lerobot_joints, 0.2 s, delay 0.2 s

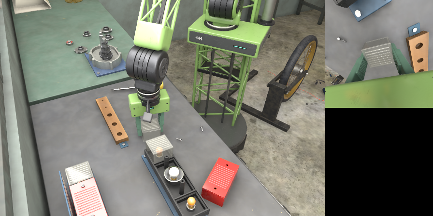R joints -3 44 103 0 33 -39, 863 48 943, 0 0 -100, 67 -74 0, 57. Torso joints 706. Base. Camera 1406 380 1566, -68 -36 -64, -47 88 0
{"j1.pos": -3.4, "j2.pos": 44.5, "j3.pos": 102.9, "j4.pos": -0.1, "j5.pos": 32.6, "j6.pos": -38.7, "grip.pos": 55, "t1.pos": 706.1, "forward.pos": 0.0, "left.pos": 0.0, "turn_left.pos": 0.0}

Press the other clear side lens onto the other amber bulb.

{"j1.pos": -3.4, "j2.pos": 43.5, "j3.pos": 102.6, "j4.pos": -0.1, "j5.pos": 33.8, "j6.pos": -38.7, "grip.pos": 49, "t1.pos": 706.3, "forward.pos": 0.0, "left.pos": 0.1, "turn_left.pos": 0.0}
